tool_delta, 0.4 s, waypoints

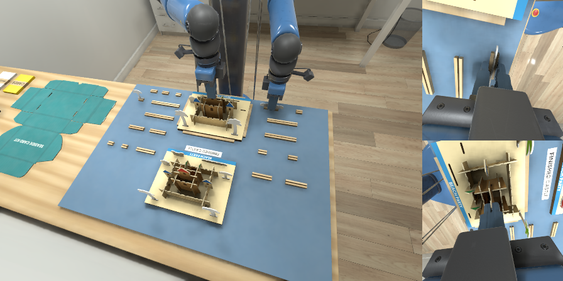R -41 463 466, 0 100 -1, -27 -1 -96, 1. L 173 564 492, 0 100 0, 27 0 96, 15. Base. Camera 1421, -8 85 52, 100 9 0

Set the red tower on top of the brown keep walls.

R500500508500500500499 L500499500 B500500500
